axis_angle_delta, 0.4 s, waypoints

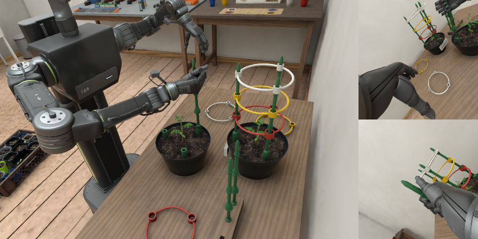R 493 189 363, -17 96 22, 98 18 -6, 0, tips 55 81 66, 18 40 61, 4 40 57, -10 38 52, -24 37 47. L 296 417 312, 0 0 -100, -100 0 0, 81, tips 13 10 103, 18 -89 104, 3 -90 105, -11 -90 102, -24 -88 86. Base. Camera 943 -407 737, -55 56 -62, 77 63 -11

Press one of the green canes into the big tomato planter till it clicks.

right position: -0.1 -0.1 -1.5; rotation: 0.77 -0.63 0.08 0.3; thumb: 0.0 -0.1 0.1; index: 0.0 0.1 -0.2; middle: 0.0 0.1 -0.2; ring: 0.0 0.0 -0.2; little: 0.0 0.1 0.0
left position: -0.1 0.0 0.0
